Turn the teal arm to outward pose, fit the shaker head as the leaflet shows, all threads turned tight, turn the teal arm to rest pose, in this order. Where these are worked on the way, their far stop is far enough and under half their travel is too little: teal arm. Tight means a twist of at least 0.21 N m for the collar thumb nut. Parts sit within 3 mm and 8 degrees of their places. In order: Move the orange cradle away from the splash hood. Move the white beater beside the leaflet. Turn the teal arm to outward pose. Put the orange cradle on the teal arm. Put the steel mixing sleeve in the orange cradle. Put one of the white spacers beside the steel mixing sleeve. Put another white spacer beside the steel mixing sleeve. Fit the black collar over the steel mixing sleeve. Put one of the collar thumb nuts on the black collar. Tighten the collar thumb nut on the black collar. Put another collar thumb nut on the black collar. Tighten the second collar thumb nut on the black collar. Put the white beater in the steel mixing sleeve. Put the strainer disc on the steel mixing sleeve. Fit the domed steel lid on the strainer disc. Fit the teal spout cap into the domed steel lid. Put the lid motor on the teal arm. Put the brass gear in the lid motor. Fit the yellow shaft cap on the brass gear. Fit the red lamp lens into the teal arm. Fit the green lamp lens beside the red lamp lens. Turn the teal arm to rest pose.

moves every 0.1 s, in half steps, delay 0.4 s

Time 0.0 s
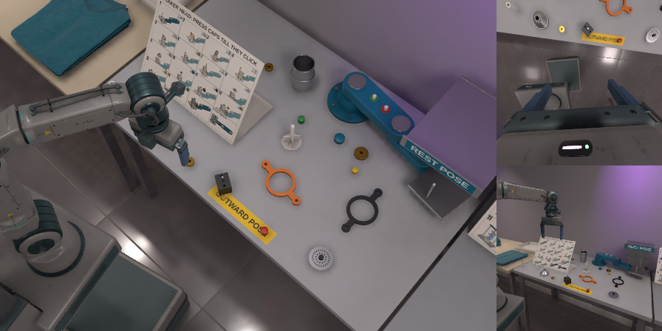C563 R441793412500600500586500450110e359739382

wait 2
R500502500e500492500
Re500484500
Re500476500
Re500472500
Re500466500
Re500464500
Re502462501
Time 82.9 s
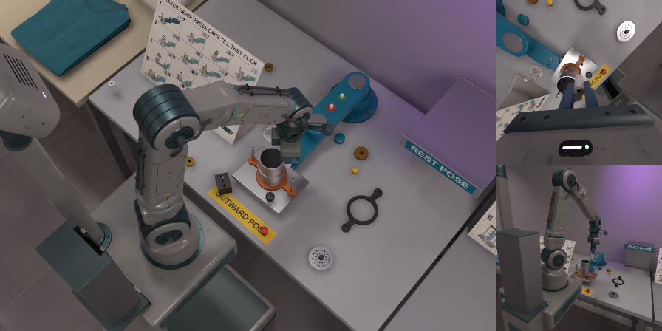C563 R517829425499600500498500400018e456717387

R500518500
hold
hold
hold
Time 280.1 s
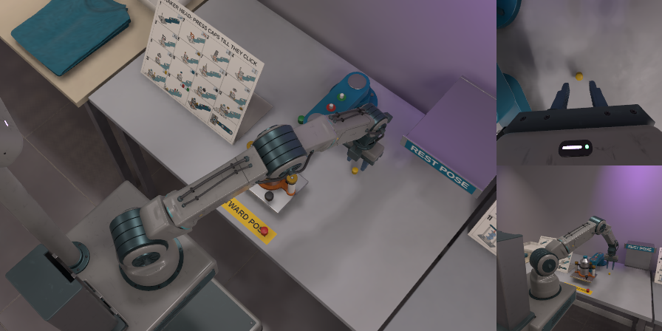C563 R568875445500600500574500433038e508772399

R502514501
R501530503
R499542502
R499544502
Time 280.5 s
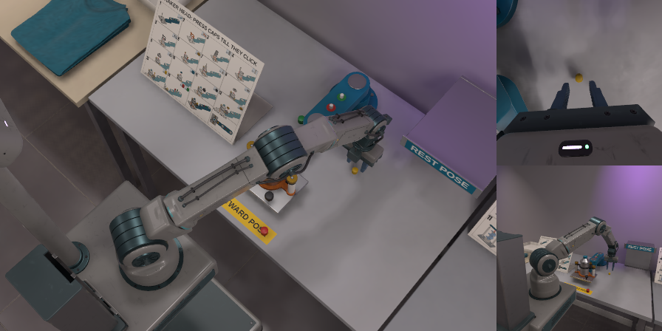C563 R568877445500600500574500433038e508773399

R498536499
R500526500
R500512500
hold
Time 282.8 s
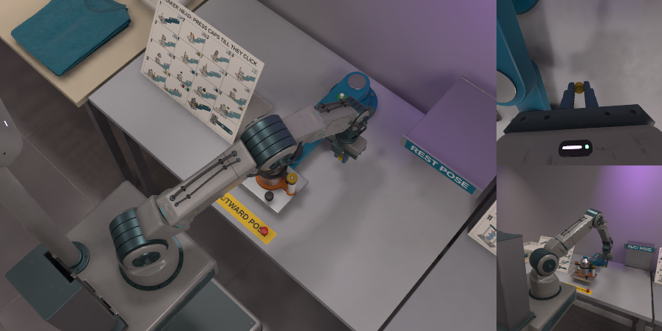C563 R554868448501600500574499433017e502761399

R425444513
R433456512
R449480510
R462502507
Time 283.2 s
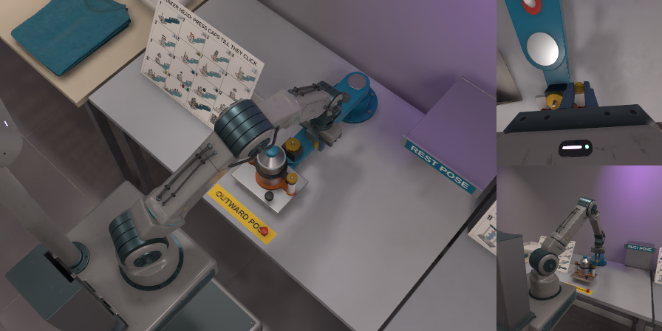C563 R536854451501600500574499433017e490746398

R479518503502500501500
R492522502
R497514501
R500506500
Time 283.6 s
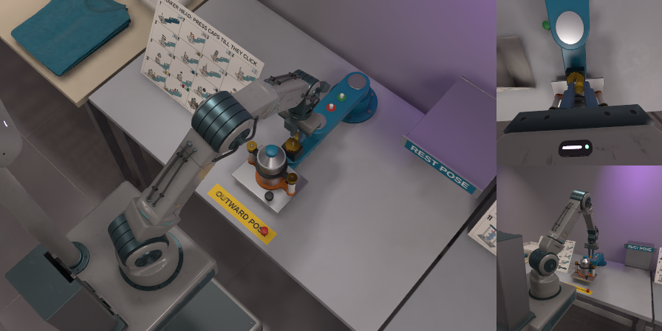C563 R522847453500600500574499433017e480737396

hold
hold
hold
hold
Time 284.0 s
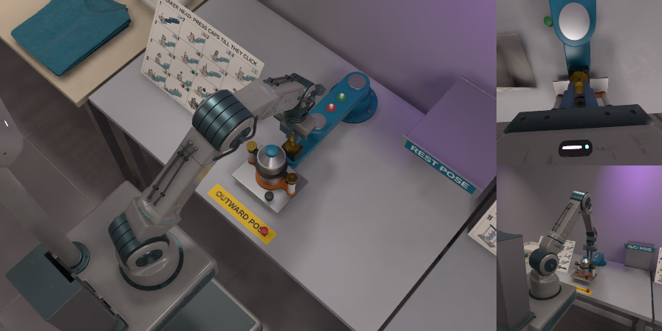C563 R520851453500600500574500433017e480737397

hold
R501504498
R501508498
R501510498
R501510498
R498510499
R498510499
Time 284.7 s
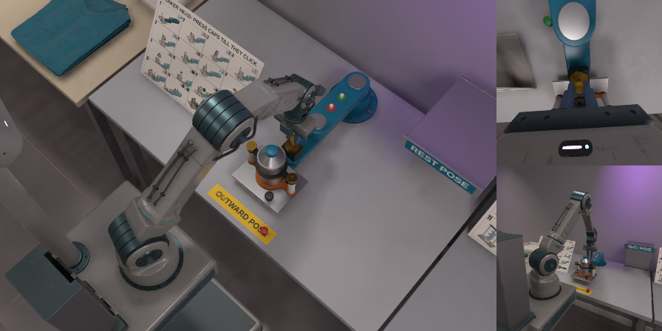C563 R521851453500600500574500433017e480738397

R500510500
R500510500
R500510500
R500512500
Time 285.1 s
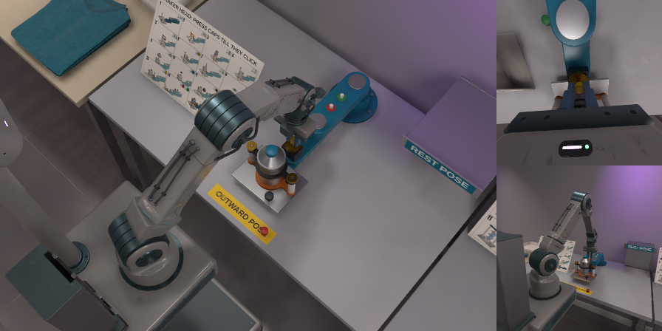C563 R521854453500600500574500433017e481738398

R500512500
R500510500
R501510498
R501512498
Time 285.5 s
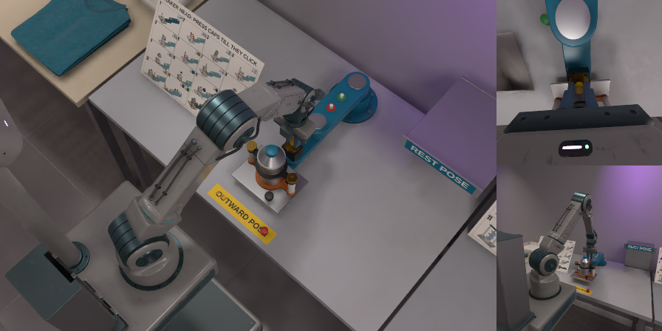C563 R521856453500600500574500433017e482739399

R502500501
R501500498
hold
hold
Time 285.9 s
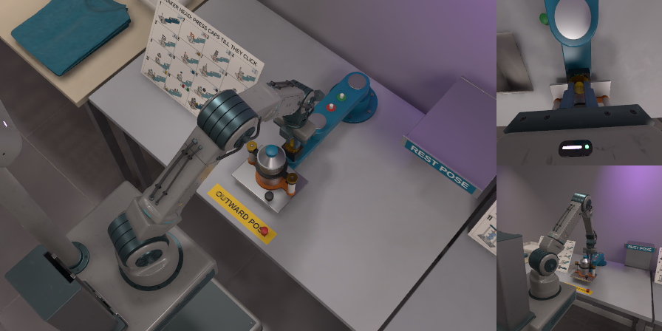C563 R521857453500600501574500433017e482740399

hold
hold
R500500500500500500513
R501500498
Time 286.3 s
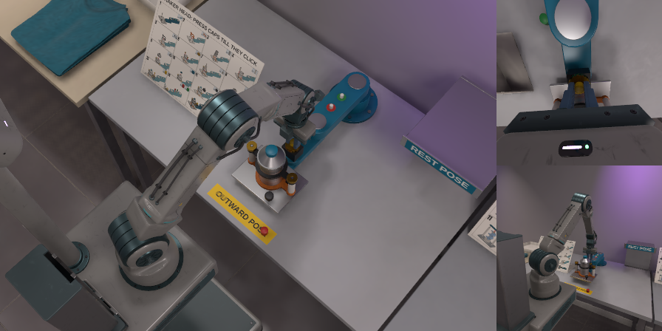C563 R521857453500600500574500433017e482740399

hold
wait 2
R499490502
R500476500
R499464497
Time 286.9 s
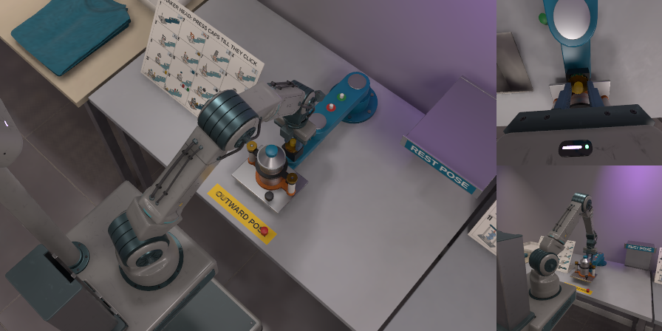C563 R521857452500600500574500433030e482740399

R500460496
R507462485
R515466469500500500512
R519478460
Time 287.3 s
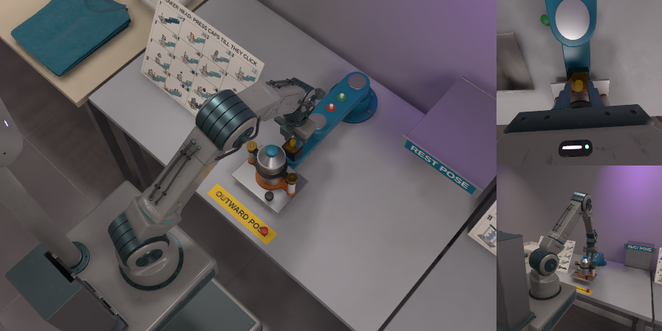C563 R521854452500600500574500433030e481739398

R518492461
R520500454
R523504434
R523504413
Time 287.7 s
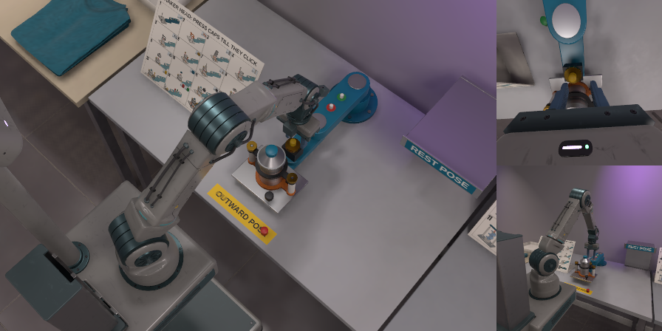C563 R522847449500600501574500433042e479735394

R520504399
R502506394
R479508396
R456506410
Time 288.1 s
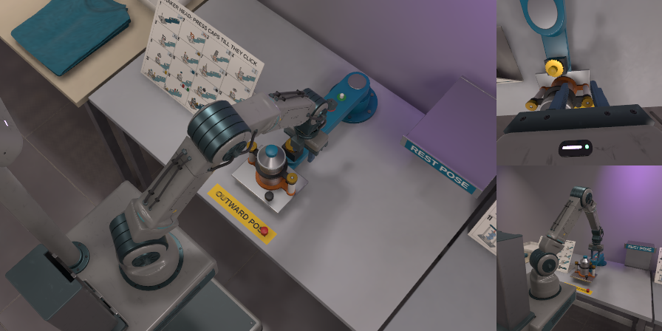C563 R528846436500600501574500433042e479733388

R438504429497500501500
R436504452
R446504470
R452506479
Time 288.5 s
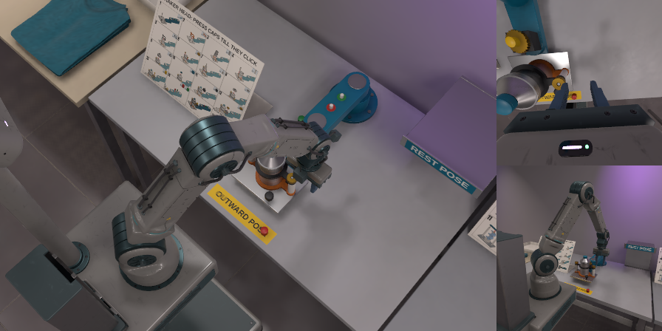C563 R528847416500600501574500433042e476729378

R446512480
R441528481
R441548481
R454564482
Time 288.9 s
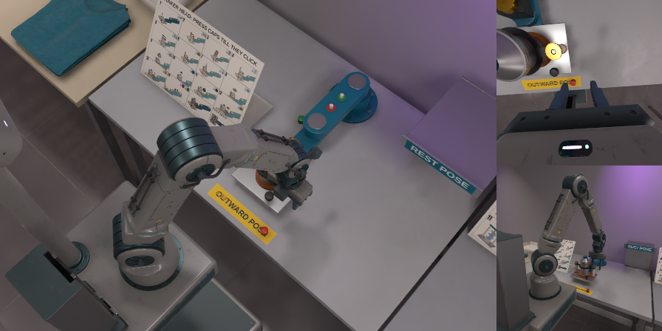C563 R515849404500600500574499433042e467724374

R470572488
R483572494
R491568496
R495554497
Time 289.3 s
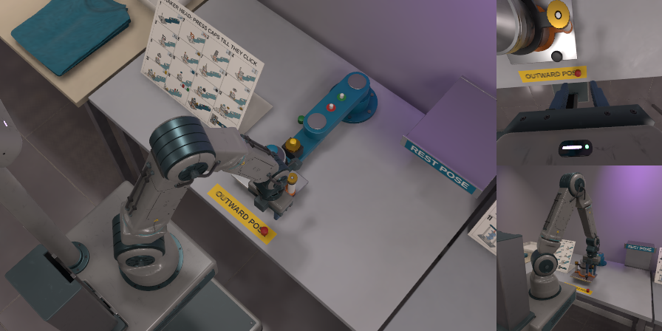C563 R504855400500600499574499433042e464722374

R498538499
R500520500
hold
R500500500
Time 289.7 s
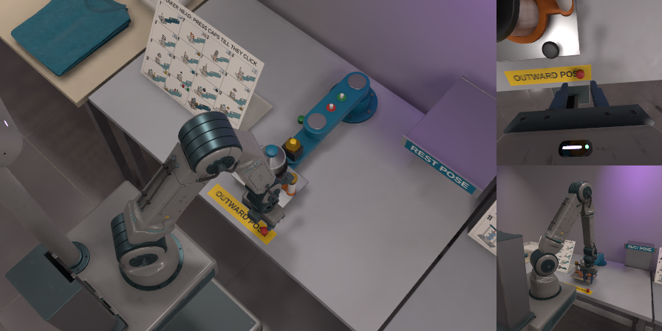C563 R499870398500600500574500433042e475729380

R500500500
hold
R503512499
R506526499
R506540499
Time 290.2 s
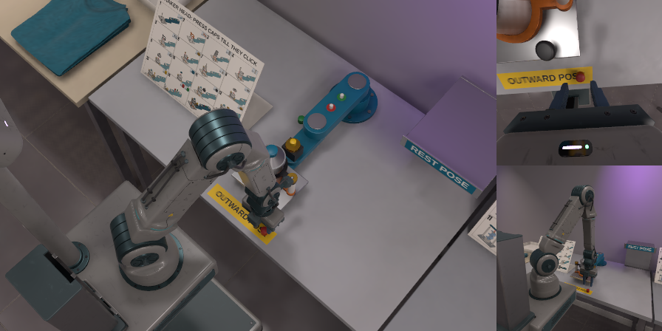C563 R499875398500600500574500433042e479732384

R503548499
R502542501
R503530499
R501516498
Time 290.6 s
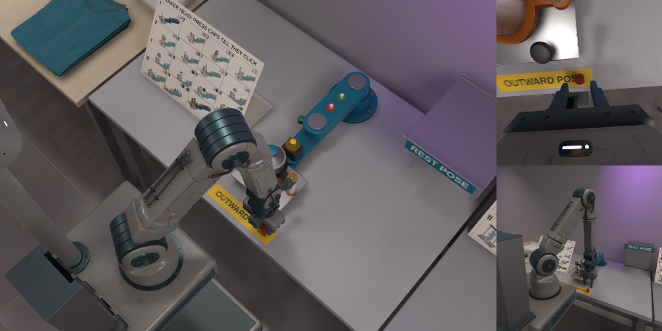C563 R500878398500600500574500433042e482734385

hold
hold
R497500501500500500460
R500500500500500500460
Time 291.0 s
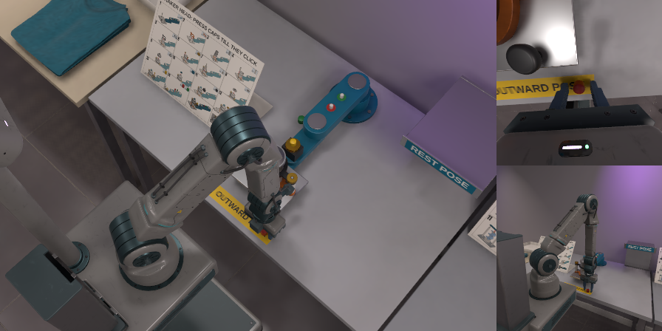C563 R500887398500600500574500433042e488741391

R500500500500500500475
hold
hold
hold
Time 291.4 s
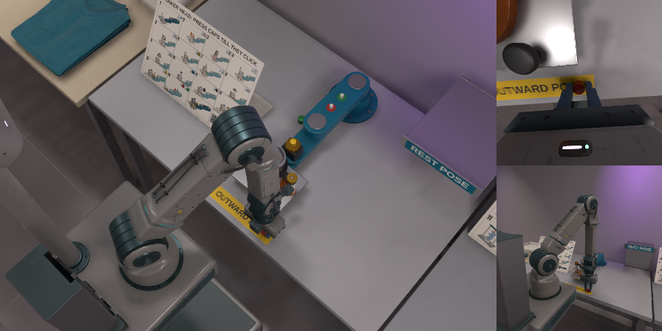C563 R500888398500600500574500433025e489742391

R500482500
R500460500
R500432500
R502410504
R510398511
